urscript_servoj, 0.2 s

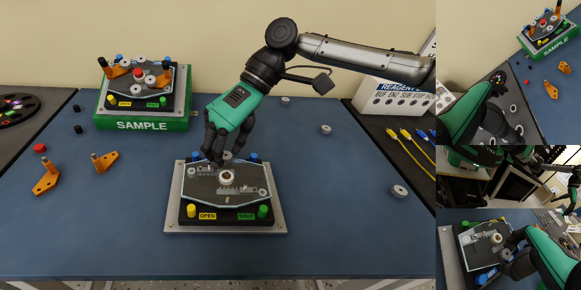R joints 109 56 -95 101 131 -76 -72, 456 -139 72, -1 3 -100, -38 92 3, 30, tips 15 24 124, 24 70 126, 6 69 125, -10 40 66, -21 39 60. L joints 57 84 -25 117 83 -76 21, 496 345 154, 0 0 -100, -99 17 0, 96, tips 15 12 123, 21 -106 124, 4 -106 125, -13 -107 122, -28 -104 102. Torso joints 180. Base. Head -16 32. Camera 176 -24 378, 69 -23 -69, -26 -96 6
servoj([1.9068, 0.9687, -1.6648, 1.7564, 2.2779, -1.3248, -1.2618]) # right
rq_move(174) # right
set_thumb([0.015, 0.024, 0.124]) # right
set_index([0.024, 0.070, 0.126]) # right
set_middle([0.006, 0.069, 0.125]) # right
set_ring([-0.010, 0.040, 0.066]) # right
set_little([-0.021, 0.039, 0.060]) # right
servoj([1.0032, 1.4683, -0.4313, 2.0338, 1.4432, -1.3235, 0.3601]) # left
rq_move(0) # left
set_thumb([0.015, 0.012, 0.123]) # left
set_index([0.021, -0.106, 0.124]) # left
set_middle([0.004, -0.106, 0.125]) # left
set_ring([-0.013, -0.107, 0.122]) # left
set_little([-0.028, -0.104, 0.102]) # left
set_torso([0.180])
set_base([0.000, 0.000, 0.0000])
set_head([-0.2728, 0.5575])

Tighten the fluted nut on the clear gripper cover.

servoj([1.9070, 0.9693, -1.6654, 1.7585, 2.2770, -1.3233, -1.2584]) # right
rq_move(176) # right
set_thumb([0.014, 0.024, 0.123]) # right
set_middle([0.006, 0.068, 0.125]) # right
set_little([-0.022, 0.039, 0.059]) # right
servoj([1.0033, 1.4690, -0.4310, 2.0347, 1.4435, -1.3235, 0.3607]) # left
set_head([-0.2755, 0.5563])
